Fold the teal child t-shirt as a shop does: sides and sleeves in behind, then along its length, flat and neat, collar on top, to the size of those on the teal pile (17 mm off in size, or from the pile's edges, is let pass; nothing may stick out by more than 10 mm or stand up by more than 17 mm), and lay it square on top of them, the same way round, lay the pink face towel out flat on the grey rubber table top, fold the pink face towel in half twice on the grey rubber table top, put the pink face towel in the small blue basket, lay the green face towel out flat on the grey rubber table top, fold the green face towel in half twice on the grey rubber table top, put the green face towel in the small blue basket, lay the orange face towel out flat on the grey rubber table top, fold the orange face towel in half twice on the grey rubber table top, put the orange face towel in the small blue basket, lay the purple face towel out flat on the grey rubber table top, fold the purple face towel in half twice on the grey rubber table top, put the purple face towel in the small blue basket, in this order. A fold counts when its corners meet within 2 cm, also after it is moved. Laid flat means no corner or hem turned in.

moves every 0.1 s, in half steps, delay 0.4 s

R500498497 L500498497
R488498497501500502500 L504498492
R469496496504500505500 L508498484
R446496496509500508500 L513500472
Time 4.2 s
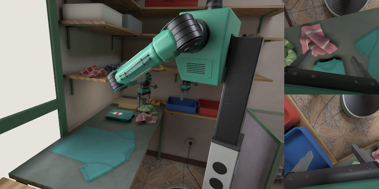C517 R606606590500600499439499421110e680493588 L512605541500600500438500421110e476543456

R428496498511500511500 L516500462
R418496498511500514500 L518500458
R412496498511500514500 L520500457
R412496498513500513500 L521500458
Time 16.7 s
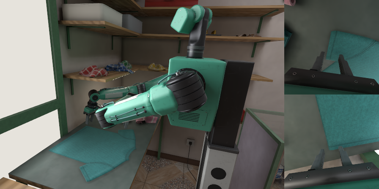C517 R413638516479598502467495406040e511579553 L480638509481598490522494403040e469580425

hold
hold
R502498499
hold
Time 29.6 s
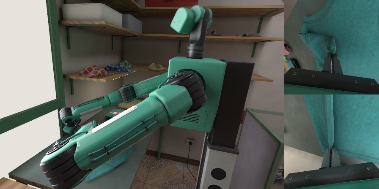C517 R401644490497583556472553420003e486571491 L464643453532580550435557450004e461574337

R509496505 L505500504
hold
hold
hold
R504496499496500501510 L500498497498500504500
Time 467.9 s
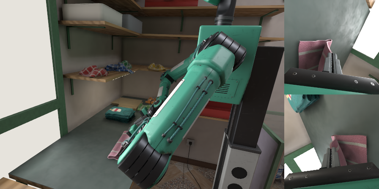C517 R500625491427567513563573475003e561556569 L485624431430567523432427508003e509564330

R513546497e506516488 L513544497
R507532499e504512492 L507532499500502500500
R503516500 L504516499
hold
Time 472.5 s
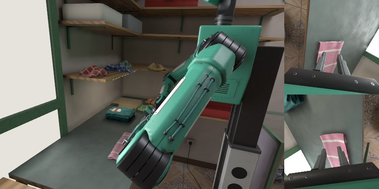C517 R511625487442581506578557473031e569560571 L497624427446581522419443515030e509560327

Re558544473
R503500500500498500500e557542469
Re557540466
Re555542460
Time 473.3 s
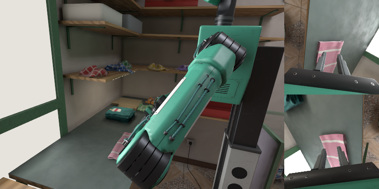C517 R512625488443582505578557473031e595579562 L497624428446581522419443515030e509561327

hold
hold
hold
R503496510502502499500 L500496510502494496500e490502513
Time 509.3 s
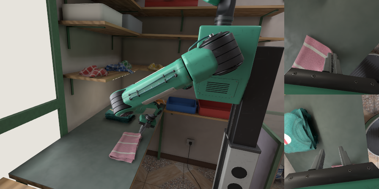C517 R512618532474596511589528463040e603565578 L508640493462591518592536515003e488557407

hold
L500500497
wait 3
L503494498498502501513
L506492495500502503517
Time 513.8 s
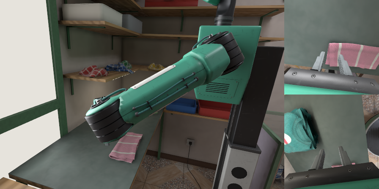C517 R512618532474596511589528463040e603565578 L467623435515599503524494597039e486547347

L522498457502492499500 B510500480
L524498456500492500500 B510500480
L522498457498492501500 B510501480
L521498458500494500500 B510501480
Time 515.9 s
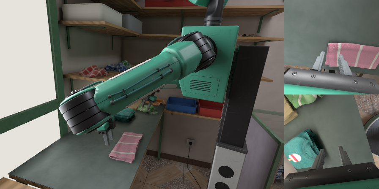C517 R517618549476596515582528450040e615565580 L467623436515599503524493597039e471542346

Le484474512
hold
hold
hold
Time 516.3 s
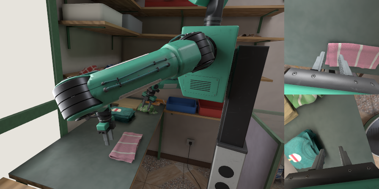C517 R517618549476596515582528450040e615565580 L467623436515599503524493597039e466534349

hold
R502498486496506498500
R499500470492514499503 L502498499498500501500
R497500454488520497500
R496500440485526497503 L500498497497500500500
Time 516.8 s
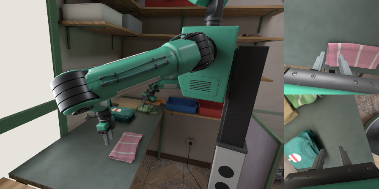C517 R517618549476596515582528450040e615565580 L467623436515599503524493597039e464530350

R494500434484528495500
R494500431484528495500 L502498499497500500500
R493500429484526495500 L502498499497500500500
R493502427484526495504 L502498499497500500500
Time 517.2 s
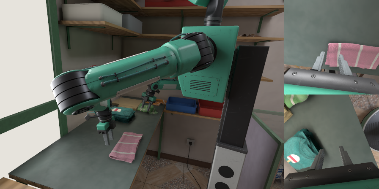C517 R517618544479597511577524441043e612569578 L467623436515599502524494597039e464530350

R492502425484528495500 L502498499497500500500
R492502425484528495500 L502498499497498500500
R491502423485528497500 L503498498497498500500
R490502419483528498503 L504498499496500501500
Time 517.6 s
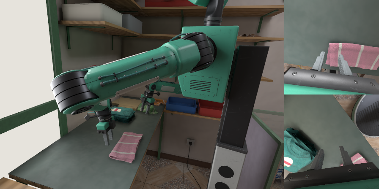C517 R515618529484599503564512424044e606577569 L467623436515599500524496597039e463530351

R490500416483526498500
R489500417485526497500
R488504416492528499500 L502500499498502501500
R486508414497530500503 L502500499496502501500
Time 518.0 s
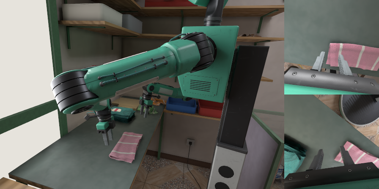C517 R513619514488599495549501413048e600586558 L467623435516599498523498597039e463530352

R486510410500530500500 L503500500496502501500
R485512405500530500500 L504500502498504501500
R483516404501530502500 L504502502498504501500
R485518403501530502503 L504504502497502500500
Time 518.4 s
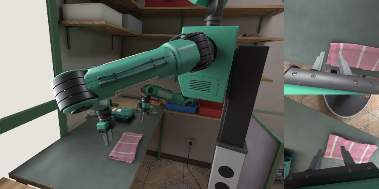C517 R510619496488598486529490405051e595593543 L467623435515599497524500597039e463531353

R483518404500530500500 L504506502496502501500
R484518411498528501500 L504504502
R491512446498518501500e478496472 L504502502498502501500
R499502483e466488531
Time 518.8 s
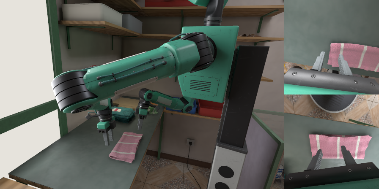C517 R506622473485598489503490401054e590598525 L467623435514599494526502596039e462531354

Re460484556 L502498503
Re460480556
R497502487500504500500e455478540 L503500500
R490512452500512500500e457488488 L504506499498500501500
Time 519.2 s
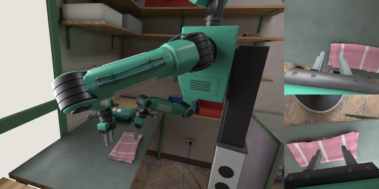C517 R502626455483598492484490402057e586599510 L468625435514599492528504596039e462532356

R484522421500516500500e468498439 L507516499496502501500
R483530409500514500500e475500423 L513530500494502502500
R485532418498508501500e479496430 L516536501494500502500
R489526440498504501500e480494452 L514532502494500502500
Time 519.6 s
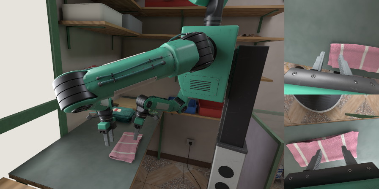C517 R502626454483598493483490402057e577595521 L468625436514599491528505596039e462532356

R493516465e480492478 L510522503
R499506486501502502500e485494494
L503500500
R503498500
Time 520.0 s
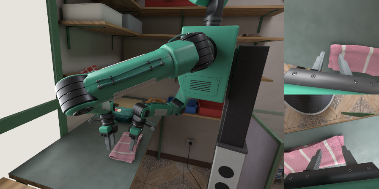C517 R498633436483598494473490404057e571595506 L469631435513598487529509595039e461535360

hold
hold
hold
R504500505 L502498503
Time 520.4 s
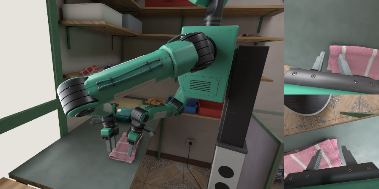C517 R497635431482598495472490405057e568594503 L470634436512598486529510595039e461537362

L504498505
R502498503
hold
hold
hold
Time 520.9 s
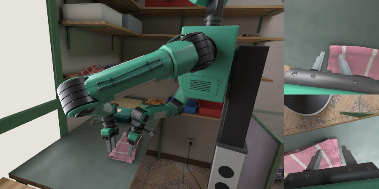C517 R497635432482598495472490405057e568594503 L470634436512598486529510595039e461537362

Re491496507
Re479490519
Re470484526
R501500502e472484522 L501500502
R501510502503500498500e481490508 L503506500506500498500
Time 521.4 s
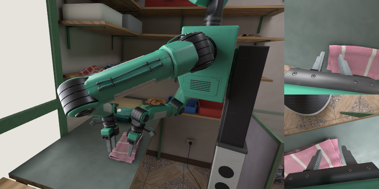C517 R497635432482598495472490405057e569594504 L471634436512598486529510595039e461537362

R503522500508500497500 L503512500513500497500
R504532499513500497500 L502520499519498495500
R504534499515500496500e476486486 L502522499521498494500
R504528499512500496500e469482493 L503518500516500495500
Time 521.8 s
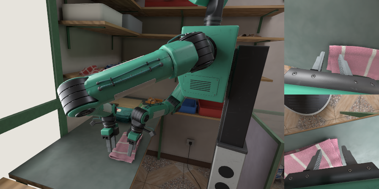C517 R497635432482598495472490405057e564591508 L470634436512598486529510595039e461537362

R501518502508500497500e476486496 L502512503512500499500
L502504503
hold
L503498500500500500500
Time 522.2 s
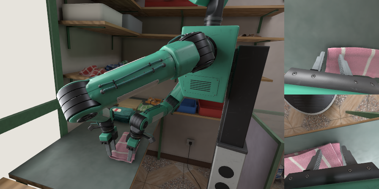C517 R497643432485599505471501404057e560590506 L470639436516599500528496596039e464538357

L502498499
hold
hold
hold
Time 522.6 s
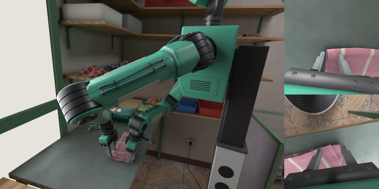C517 R497645432486599507472503404057e557588505 L470640436517599503528492596039e465539355

R503500500
hold
hold
R503498500
hold
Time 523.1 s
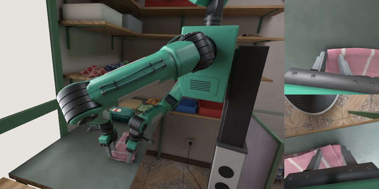C517 R497645432486599507472503404057e557588505 L470640436517599504528492596039e465539355

R503500500
hold
R503500500
R501502502
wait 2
R503500500501500502497
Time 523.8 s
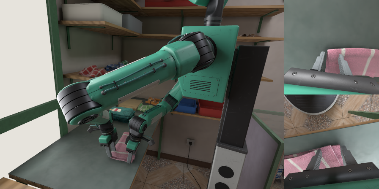C517 R497645432486599507472503404057e558588505 L470640436517599503528492596039e465539355

R500500500
R499500498498500501497e490494500
R498498497
R498500497500500500496
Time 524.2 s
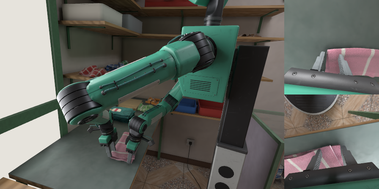C517 R497645432486599507472503404057e558588505 L470640436517599503528492596039e465539355

R498500497e484492499
R496498495498500501496 L503498500
R495500496
R496500498
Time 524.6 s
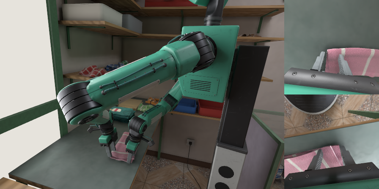C517 R497645431486599507471503404051e556587505 L470640436517599503528492596039e465539355

R499498498
hold
hold
R500500500500498500497
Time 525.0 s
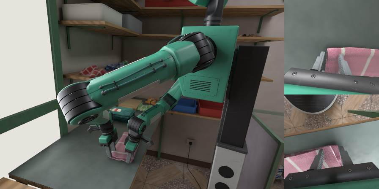C517 R496646431486599507471503404044e555586505 L470640436517599503528492596039e465539355

R500500497e490494500
R501500494498500501497
R499500493e487490500
R499500493e482486499
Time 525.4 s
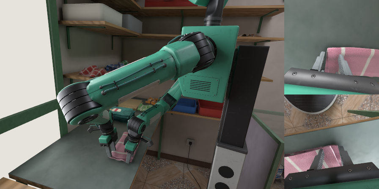C517 R495645430486599507471503404042e554586504 L470640436517599503528492596039e465539355

R501500494
hold
hold
L504516502506500498500
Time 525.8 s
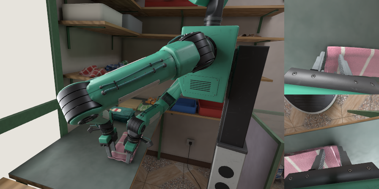C517 R495645429486599507472503404039e552585505 L470640436517599503528492596039e465539355

L504530502512500496500
R502500499 L504522499
L502506499
hold
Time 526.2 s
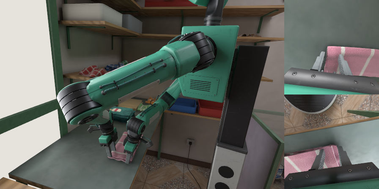C517 R495645429486599507472503404039e551584505 L470640436517598504528491596039e465539355

hold
hold
L503500500502502499500
R502502499 L503502500
L503504500500500500500
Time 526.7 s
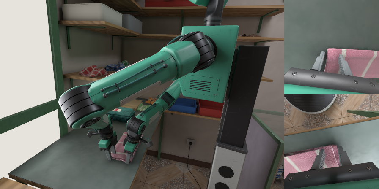C517 R495645429486599507472503404039e551584505 L471645436519598509528486595039e467541354

R502502499 L504504502
L504504502
hold
R503504500
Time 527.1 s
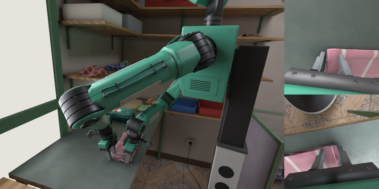C517 R495646429486599507472503404039e551584505 L471645436520598509529485595039e467541354

L504502502
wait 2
R503502500500500500494 L504502502500500500495
R502502503 L505502506
R504504505 L506502508502500499494
R505502506497500500494 L505502509
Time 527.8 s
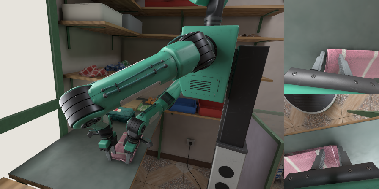C517 R495646429486599508472503404039e551584504 L471645436519598509528486595039e467542354

R505502509 L505500506500500500493
R503504508498500501494 L506502511
R505504509 L506502511500500500493
R505504509498500501494 L506500511
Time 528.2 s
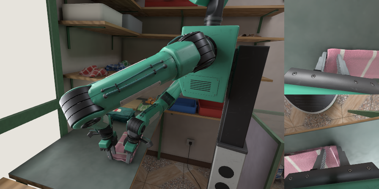C517 R495646429486599508472504404033e551584505 L471646437519598509528486595029e466542355

R505504509 L507502509500500500493
R505504509500500500494 L507502509
R506504511 L506502508500500500496
R505504509500502500496 L506502508
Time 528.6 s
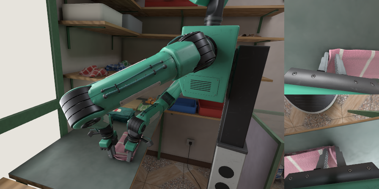C517 R495646430486599507472503404022e551584506 L471645438519598509528486595018e466542355

R505504509 L505502506500500500497
R505504509500500500497
hold
R503504508502500499497
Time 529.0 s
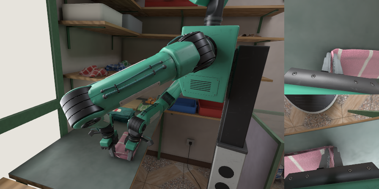C517 R496646432486599507472503404009e552584508 L472645440519598509528486595006e466543357

L504500505
R504506505 L504500505500500500504
R504506505500500500500 L504502505
hold
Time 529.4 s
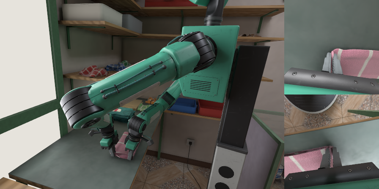C517 R496645432485599507472502404007e552585508 L472645440519598509528486595005e466543357

hold
hold
hold
R503490508 L504486505496502501500
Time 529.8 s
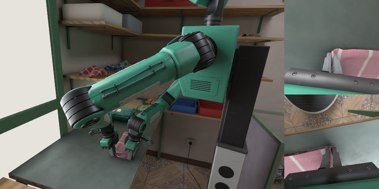C517 R496646432486599507472503404007e552585508 L472645440519598508528486595005e466543357

R505472509497500500500 L505468509490502503500
R505456514496500501500 L504452515482500506500
R508444519492500503500 L505444519478500507500
R508442527485502504500 L508442527476500508500
R510446535479500506500 L510446533476500508500
R510454543478500507500e524500573 L511452540478500507500
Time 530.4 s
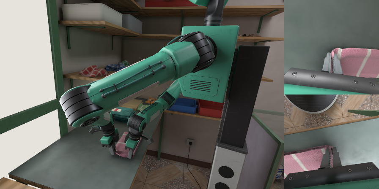C517 R496643433486599506472502404007e552585510 L472642441518598505529490595005e465542359

R513460546479500506500 L512458544476500506500
R512464549479500506500 L511464547476500506500
R512470551478500507500 L512468551478500507500
R515476555479500506500 L513474553479500506500e493494592
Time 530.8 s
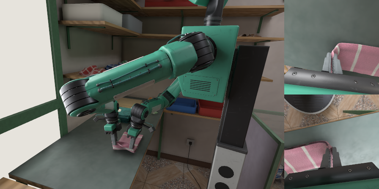C517 R497632438483599498471493404007e556585521 L473632445513599490528506596005e460539369

R517480558479500506500 L515478555479500506500
R515486559479500506500 L515486555479500506500
R515494559479500506500 L515492555481502508500
R515500559479500506500 L515498555479500509500
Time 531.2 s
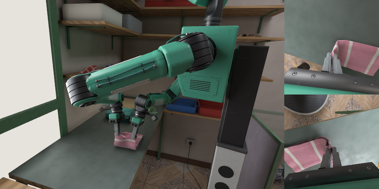C517 R499623450478596480472474407007e564585537 L475623456508596472528525593005e457538386

R515504559478500507500e565480564 L515502555478500507500
R514510557478500507500 L515508555479500506500
R513516556478500507500 L513514553481500508500
R512524551479500506500 L511522547481502508500
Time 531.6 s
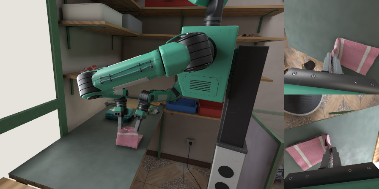C517 R502620463474590466474459412006e577584551 L478619468504590457527540588005e458538407

R514530547481500505500 L512528544481502508500
R512538544484500505500 L511538540485500507500
R511546540488500504500 L510544535490500503500
R508552529494500502500 L508550527494500502500
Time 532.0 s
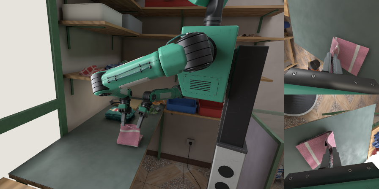C517 R505622474470583453476446419006e592580564 L480621479501583445524554581005e465541427

R508554519 L504554518
R505546509 L503546508
R502532503500500500500 L502532503
R502516499 L500516500
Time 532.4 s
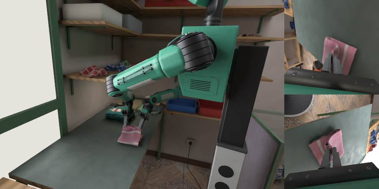C517 R507631486467574442478434428006e602576570 L483630490497574433522566572005e477547444

hold
L500500497
hold
R500502497500500500500 L499500496
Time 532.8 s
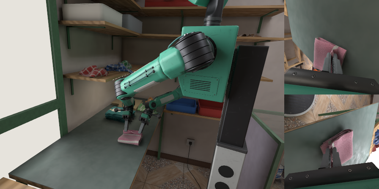C517 R508641489467574441478434428006e603577569 L483639493497574432521567572005e486553450

R503502488 L500498487e492494499
R505502481500500500511 L501498482498500501512
R503498485 L502496486
R505494496 L505492496500500500505
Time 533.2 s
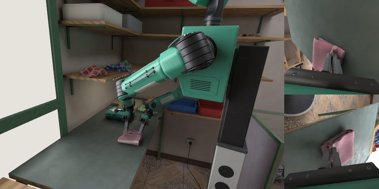C517 R508642489466574441479433429006e603578568 L484640493497574433521566572005e486553450

R508494514 L508492514
R511496527500500500504 L511494527
R509490528503500500500 L511492530503500500500
R507484522504500499500e500482520 L507486522504500499504
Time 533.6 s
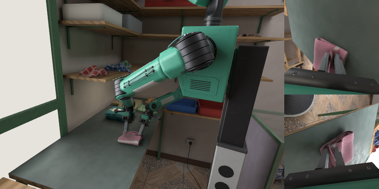C517 R508642487466573441479433429017e604579567 L484640491496573432521567571017e484552449

R505476514508500497500 L505476514508502497500
R503468510510500497504 L503468508510500497500
R501464504512500499500 L501464504510500497500
R501468502512500496500 L501468502510500497503
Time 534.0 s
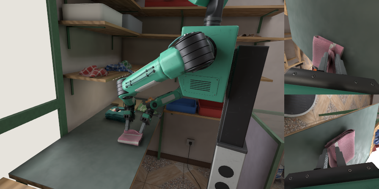C517 R510641492466574442479434428021e606576570 L485639496496574433521567572020e488552452

R502470499512500496500 L502468499513500497500
R500470497513500497504 L502470496515500496500
R499468493515500496500 L499470493514500495500
R498470491515500496500 L498470491514498495503
